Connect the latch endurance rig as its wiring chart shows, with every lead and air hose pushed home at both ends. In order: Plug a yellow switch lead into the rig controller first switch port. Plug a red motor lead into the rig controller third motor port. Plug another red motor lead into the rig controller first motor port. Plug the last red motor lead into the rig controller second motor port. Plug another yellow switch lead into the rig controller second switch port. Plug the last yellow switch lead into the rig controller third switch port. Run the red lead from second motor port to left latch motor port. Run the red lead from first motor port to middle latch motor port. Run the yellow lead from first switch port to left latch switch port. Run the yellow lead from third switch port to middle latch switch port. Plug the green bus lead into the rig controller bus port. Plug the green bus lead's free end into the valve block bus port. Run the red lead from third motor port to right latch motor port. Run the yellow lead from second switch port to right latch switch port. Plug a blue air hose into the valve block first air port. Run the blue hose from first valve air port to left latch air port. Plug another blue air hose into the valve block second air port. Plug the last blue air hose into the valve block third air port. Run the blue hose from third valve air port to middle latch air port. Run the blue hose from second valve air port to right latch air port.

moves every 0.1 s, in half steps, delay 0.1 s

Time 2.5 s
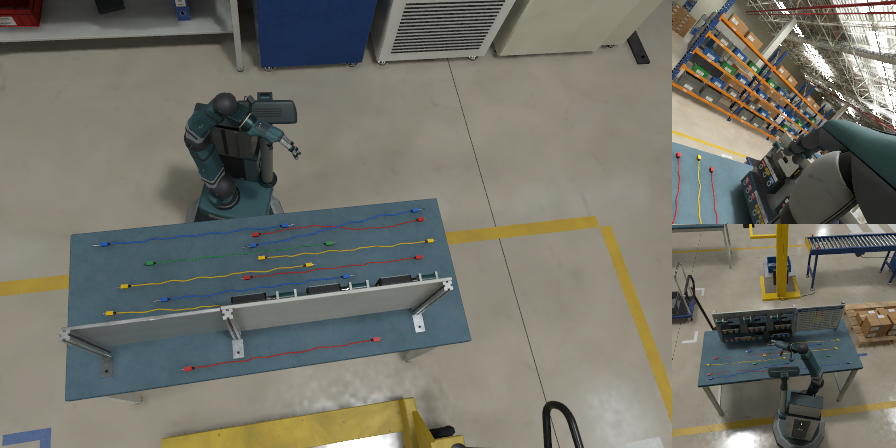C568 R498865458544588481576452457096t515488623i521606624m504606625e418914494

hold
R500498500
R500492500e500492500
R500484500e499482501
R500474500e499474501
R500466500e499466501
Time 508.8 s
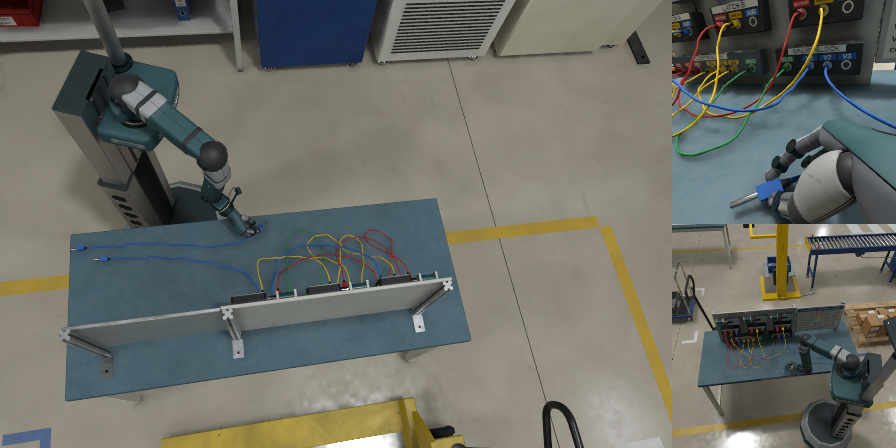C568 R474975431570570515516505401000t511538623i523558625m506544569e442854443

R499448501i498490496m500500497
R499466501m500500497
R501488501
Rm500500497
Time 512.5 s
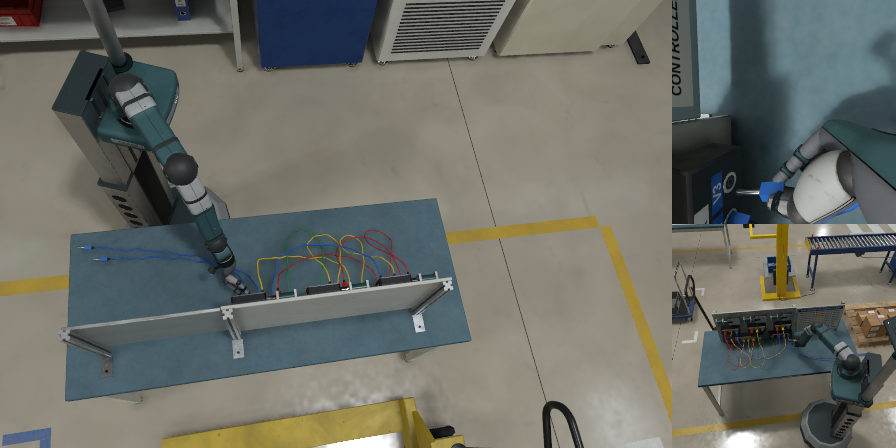C568 R468963361574527438464593497000t513537623i516560625m506545562e423841423

Rt504514495m500500501
hold
hold
R502500496506508495500
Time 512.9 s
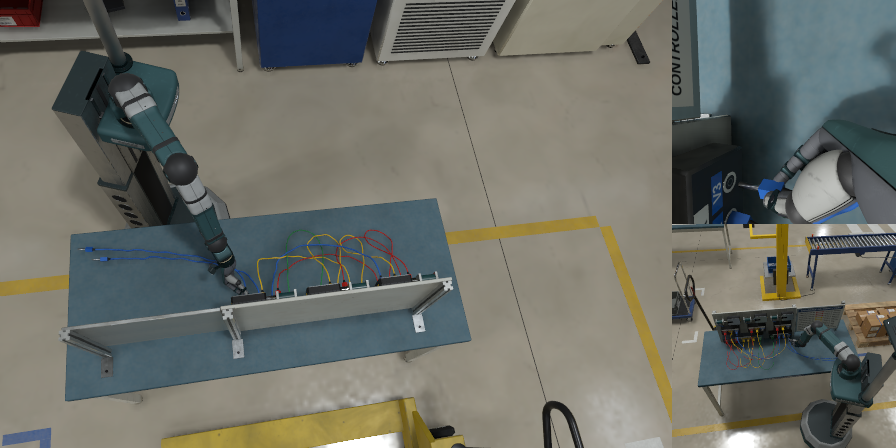C568 R468963361574527438464593497001t516537624i516560625m506545562e423841423

R503500492509518489500t502514495
R505500490510518488500
R506500489507516490500
R505498487
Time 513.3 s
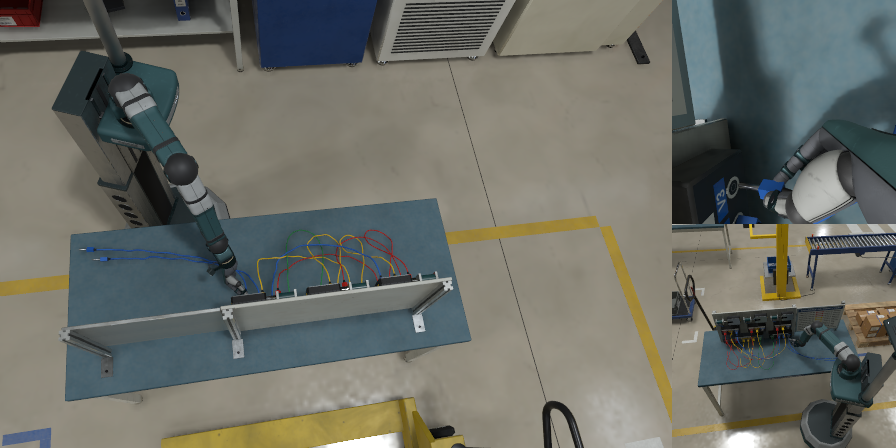C568 R468963359569526432469595505001t515537624i516560625m506545562e423841423

R502498487501504499500t501514495i503484494
R500498489t501516494i503482493
Rt503519492i504479491
Rt504522491i504476489
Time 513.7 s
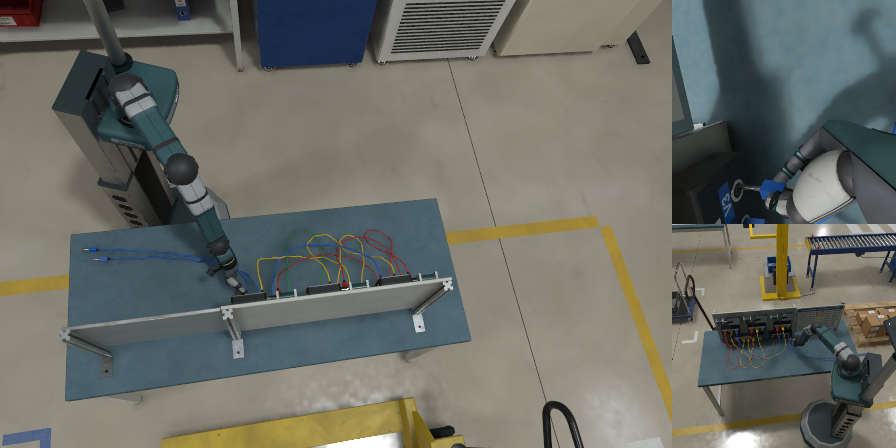C568 R468963358567526430472596508001t513537624i516560625m506545562e423842423

Rt505525489i505473487
Rt506528487i504470485
R503498494t507526488i501473486
Ri503473487
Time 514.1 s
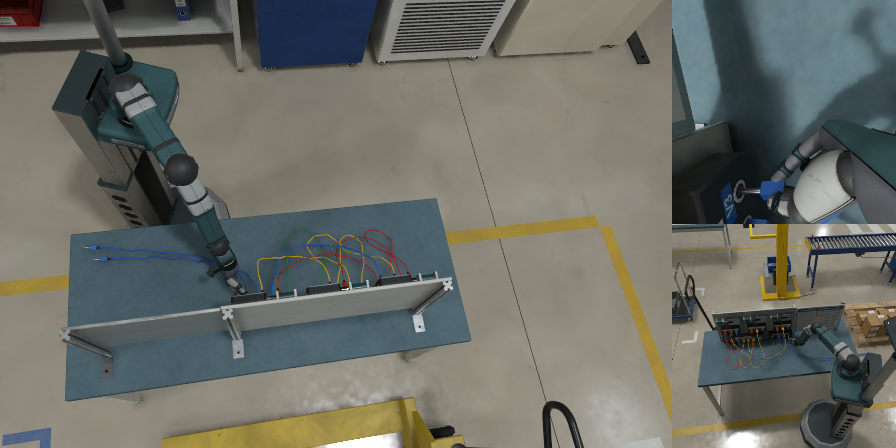C568 R468963357567526430472596508000t511538623i518559625m506546562e423842423

Rt508519492i503480492
Rt507514496i501486495
hold
hold
